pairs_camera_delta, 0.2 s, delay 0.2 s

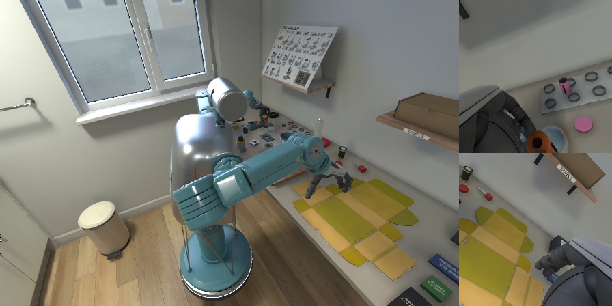R 298 118 664, 9 82 57, 97 -20 15, 96, tips 15 -12 123, 21 106 124, 4 106 125. L 254 -229 1473, 31 87 38, -65 48 -58, 13, tips 17 -28 106, 17 -66 108, 6 -44 63. Base. Camera 1541, -9 -82 -57

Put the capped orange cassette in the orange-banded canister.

R: position x=+0 y=+0 z=+0 | L: position x=-104 y=-10 z=+16 rotation rx=+0.2 ry=+3.6 rz=+2.7 grip=-13 thumb thumb_x=+0 thumb_y=-5 thumb_z=-3 index index_x=+1 index_y=+7 index_z=-3 middle middle_x=+0 middle_y=+0 middle_z=+0 | base forward=+0 left=+0 turn_left=+0.0
